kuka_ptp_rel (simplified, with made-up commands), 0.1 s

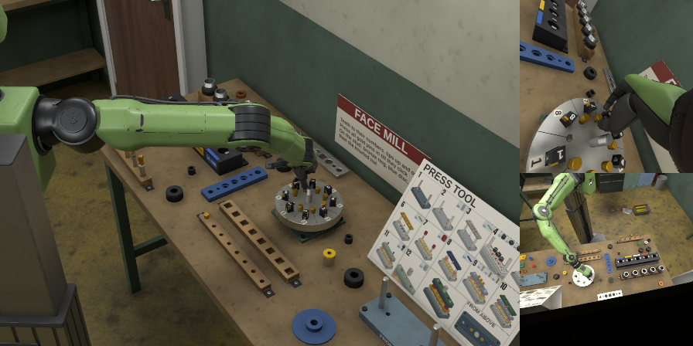R joints -48 92 72 9 87, 391 -645 900, 8 -17 -98, 100 -3 8, 12, tips 15 28 124, 16 65 125, 6 43 72, -10 41 66. Torso joints 751. Base. Camera -1043 -579 2063, 78 3 -62, 4 -100 -1

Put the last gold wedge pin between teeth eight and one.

PTP_REL {A1 0.31, A2 0.45, A3 -1.65, A4 4.12, A5 -0.54}
GRIP(11.9)
SET_middle({middle_x 0.1, middle_y -0.1, middle_z 1.2})
SET_torso({t1 -0.9})
